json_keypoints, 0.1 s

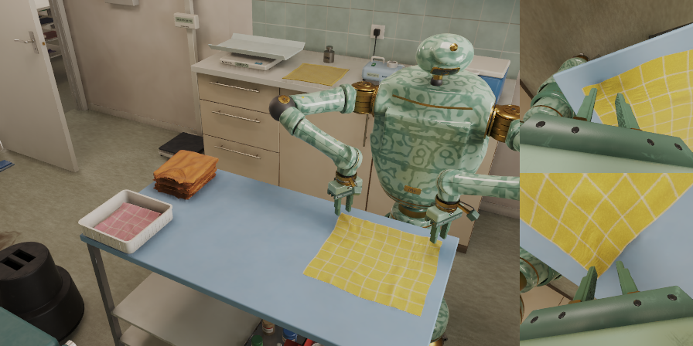R 357 -188 57, 0 0 -100, 84 -55 0, 35. L 354 132 56, -1 0 -100, 85 -53 -1, 34. Base. Camera 1611 196 1001, -74 -42 -52, -49 87 -2
{"right": {"points": [357.4, -188.5, 177.0, 334.4, -172.9, 57.0, 380.5, -203.1, 56.9]}, "left": {"points": [354.4, 132.2, 176.3, 376.2, 117.9, 56.2, 330.9, 146.5, 56.5]}, "base": [0.0, 0.0, 0.000]}

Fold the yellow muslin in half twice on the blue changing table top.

{"right": {"points": [382.6, -188.4, 178.3, 357.6, -175.9, 58.4, 407.2, -199.9, 58.2]}, "left": {"points": [379.1, 134.6, 177.3, 402.4, 123.1, 57.1, 353.9, 146.0, 57.5]}, "base": [0.0, 0.3, 0.000]}
